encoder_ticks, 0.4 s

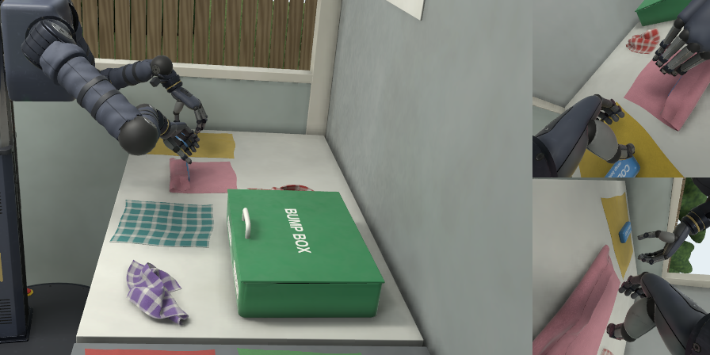R joints 52 41 -94 123 0 -54 13, 454 -45 80, 67 -14 -73, 21 98 0, 63, tips 15 9 124, 21 85 125, 4 88 125, -12 89 122, -28 94 108. L joints 16 35 -28 120 33 -77 14, 477 161 98, 0 0 -100, -89 46 0, 52, tips 15 -13 125, 21 -80 125, 4 -80 126, -12 -80 121, -27 -83 109. Torso joints 748. Base. Camera 187 -1924 832, 25 89 -39, 97 -23 8
2639,2512,980,3447,2043,1437,2198,63,15,9,124,21,85,125,4,88,125,-12,89,122,-28,94,108,2234,2446,1731,3409,2424,1175,2204,52,15,-13,125,21,-80,125,4,-80,126,-12,-80,121,-27,-83,109,748,0,0,2048

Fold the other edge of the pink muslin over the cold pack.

2749,2564,967,3402,2295,1562,2125,52,15,17,125,21,78,125,4,82,124,-12,81,122,-27,83,109,2326,2425,1688,3295,2552,1220,2028,52,15,-13,125,21,-80,125,4,-80,126,-12,-81,121,-27,-83,109,748,0,0,2048
